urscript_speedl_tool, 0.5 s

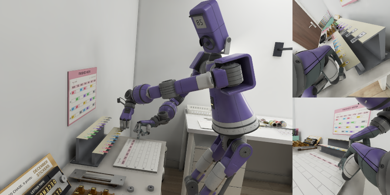R -6 479 1166, -31 72 -62, -86 -49 -13, 0, tips 21 45 81, 17 48 125, 6 43 74, -10 40 66. L -99 463 1201, -1 100 -5, 14 5 99, 2, tips 17 -34 106, 18 -58 108, 7 -43 70, -10 -40 62. Base. Camera 519, 2 21 98, 100 -8 0

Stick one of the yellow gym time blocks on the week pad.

speedl(in_tool([0.000, 0.000, 0.000, 0.00, 0.00, 0.00]), a=5) # right
rq_move(255) # right
set_thumb([0.000, 0.000, 0.000]) # right
set_index([0.000, 0.000, 0.000]) # right
set_middle([0.000, 0.000, 0.000]) # right
set_ring([0.000, 0.000, 0.000]) # right
speedl(in_tool([-0.004, -0.004, -0.017, 0.00, 0.00, 0.05]), a=5) # left
rq_move(254) # left
set_thumb([0.000, -0.002, 0.000]) # left
set_index([0.000, 0.000, 0.000]) # left
set_middle([0.000, 0.000, 0.000]) # left
set_ring([0.000, 0.000, -0.003]) # left
set_base([0.000, 0.000, 0.000])
